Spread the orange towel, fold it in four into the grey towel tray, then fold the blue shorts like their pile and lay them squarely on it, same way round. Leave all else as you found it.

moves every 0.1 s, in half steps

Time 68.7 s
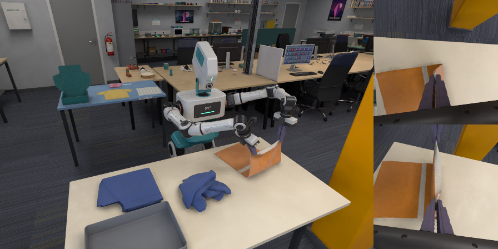C527 R597679511546585525547501412006e503646521 L647680546500600501557500418004e653622617

B445500500
B448500500
B456500500
B468500500
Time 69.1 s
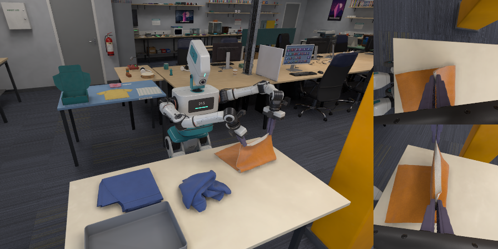C527 R588678531546585524547500412006e494646542 L638679567501600500557500418004e644623639

B483500500
hold
hold
hold
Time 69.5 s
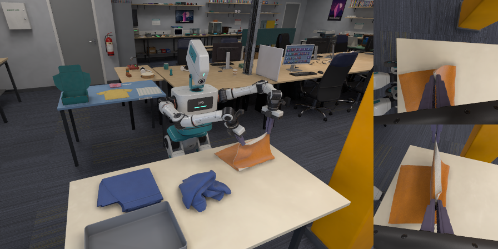C527 R588679533546585525547500412006e492646546 L638680568500600501557500418004e643623643

hold
hold
hold
hold
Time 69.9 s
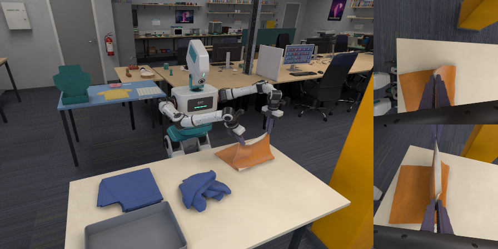C527 R588679533546585525547500412006e492646546 L638679569500600501557500418004e643623642

hold
hold
hold
hold
R495504503500496500500 L495504503
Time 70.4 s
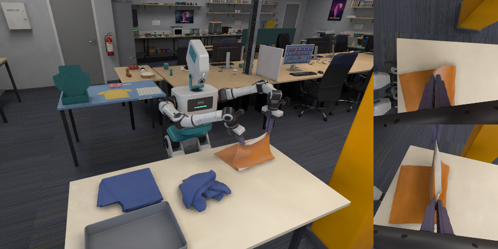C527 R588679533546585525547500412006e492646546 L638680569500600501557500418004e643623642

R487508509500492500500 L487508507
R480512514500488500500 L480512512
R475516519500482500500 L475516515
R472520524500478500500 L469522519
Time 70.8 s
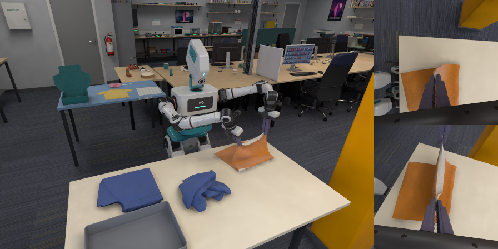C527 R583682537543585530557500418006e489649544 L633683572501600500557500418004e644623645

R469524527500476500500 L466524521
R467526527502476500500 L466526523
R467526527502474500500 L468528523
R471528526500474500500 L470528522
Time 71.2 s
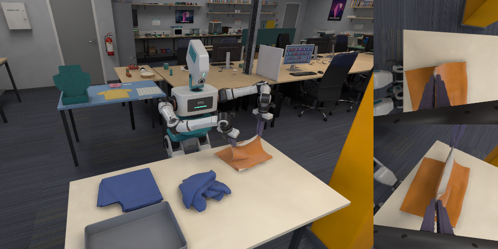C527 R577687542538585537570500428006e485654543 L626688576501600500557500418004e645626648

R471528528500474500500 L470528522
R471528526500476502500 L472528524
R473530526500476502500 L473530526
R475530528502474500500 L474530524498500502500
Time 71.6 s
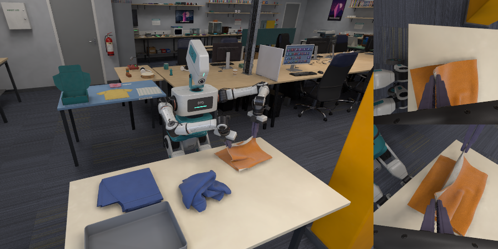C527 R570694549529585544583500445006e482658543 L619695582501600500557500418004e647628651

R477530527502474500500 L476530523
R479530527500476500500 L477532525e503506514
R479532527500478500500 L479532527
R479534527500480502500 L480532524
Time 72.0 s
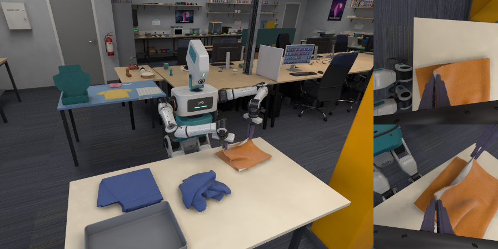C527 R566700554522585548591500459006e481663543 L615701587500600500557500418004e648630655

R481534526500480502500 L481534526
R483534526500478500500 L481536526
R482536524500480500500 L482534524
R484532522500482500500 L484532522
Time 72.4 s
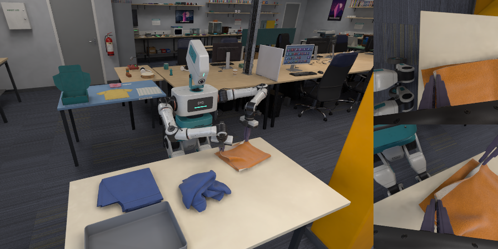C527 R561709561513585551597500475006e481667544 L610710593500600500557500418004e649633657

R486528519500484500500 L488528521
R491522514500488500500 L491522516
R494516509500492500500 L494516511
R497508505
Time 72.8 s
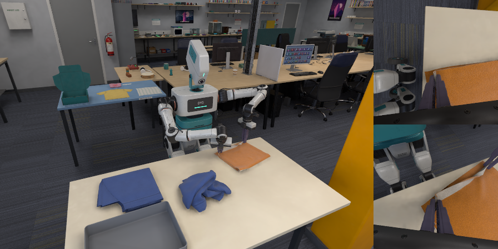C527 R559713564509585552599500483006e481669545 L609715596500600500557500418004e649636659

hold
L500500500
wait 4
R502500500
hold
hold
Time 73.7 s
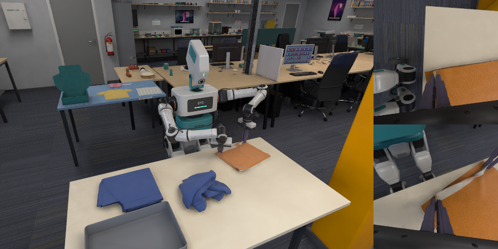C527 R560713564509585552599500483006e481669545 L609715596500600500557500418004e649636659

hold
R498498500500498500512 L498498502500502500514
R496498501500498500530 L496498503500502500532
R496498501 L496498503
R496498499 L498498502
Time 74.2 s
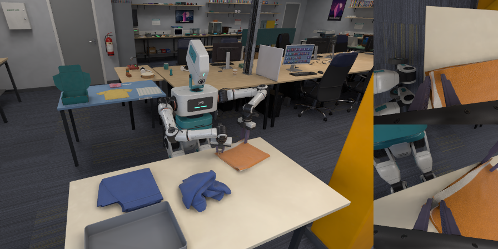C527 R559713564509585552599500484033e481669545 L608714597500600500556500417036e649636659

L498498502
hold
hold
hold
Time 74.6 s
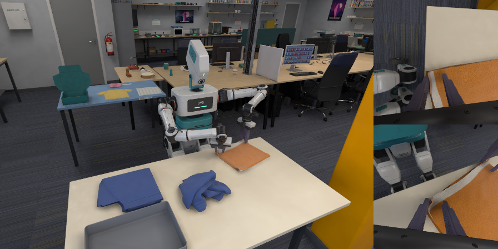C527 R559713563509585552599500484036e481669545 L608714597500600500556500417036e649636659

R496488501 L499490504
R494476501500500500505 L497478507502500500504
R490462502 L495464507
R489454504500502500506e490472492 L494454509500498500506e496480511
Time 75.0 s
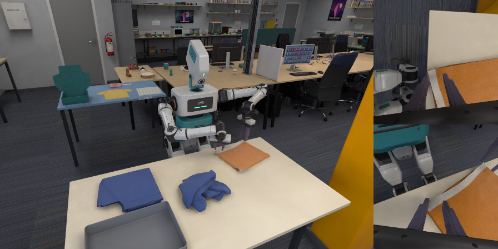C527 R557708564509585552599500484036e480667544 L607709598500600501556500417039e649634660

R491456504498510502500 L495454505500494500500
R490466502498518502500 L496462501500490500500
R492476500498526502500 L498470492500484500500
R492480500498530502500 L500474488502480500500
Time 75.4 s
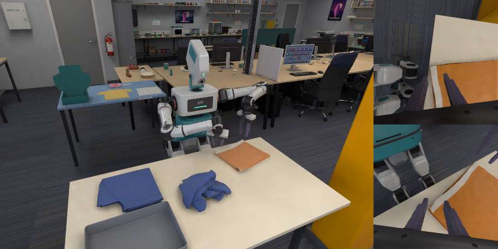C527 R555699564515586549595501468042e474663542 L607700598500600500564500423042e648631661

R494482499498532502500 L498474482500480500500
R494484499496534503500 L499476476500480500500
R494484499496534503500 L501478473500480500500
R493486497498534502500 L500480469500478500500
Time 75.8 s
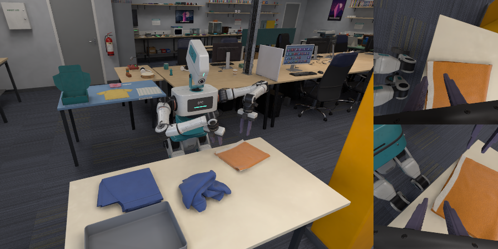C527 R554696564525588541583502445042e467662541 L606695593500600500576500435042e647627656

R494488499498534502500 L499482467500478500500
R494488499496534503500 L501484463500480500500
R493490497496534503500 L502486461500480500500
R495492497497534505503 L500486461500480498500
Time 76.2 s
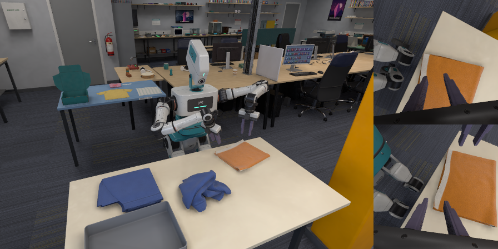C527 R552693563533589531566502424042e460660540 L607691584500600501585500448042e645624649

R495494497497534505500 L500488461500480498500e486480470
R495494497496534503500 L500490459498478500500
R497496495496534503500 L500492459498478500500
R499498494496534503500 L498496462500480500500
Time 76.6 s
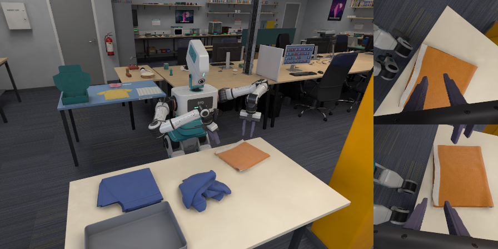C527 R551692563537591519543501410045e457658540 L606689576500600501593500462042e642621642

R499498496498534502500 L496498462500480500500
R499500496498534502500 L494498462498478500500
R499500496498534502500 L494500462498476498500
R502502498501534504500 L492502461500476498500
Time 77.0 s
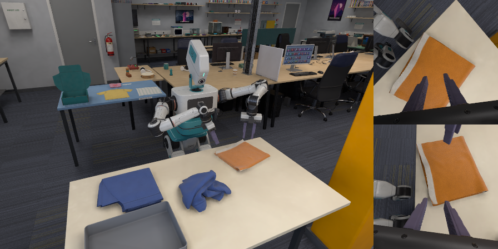C527 R551692562539592507518500402045e456656540 L605689567500600501598500479042e639619635

R501504496503534504500 L490504459500476500500
R501504496501534504500 L488506460498476500500
R501504496500534502500 L485506458498476500500
R502504498500534502500 L485506456500474500500
